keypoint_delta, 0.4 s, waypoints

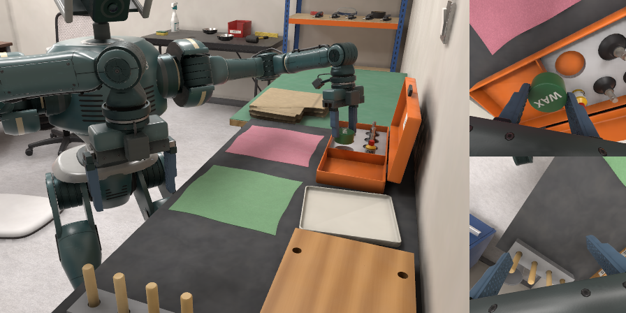R -159 333 575, 0 100 0, 86 0 50, 110. L 310 406 1056, 10 98 -18, 87 0 49, 52. Base. Camera 494, 0 42 91, 100 -1 0

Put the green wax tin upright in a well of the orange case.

R500500500 L517531538496501499504501504 B500500500
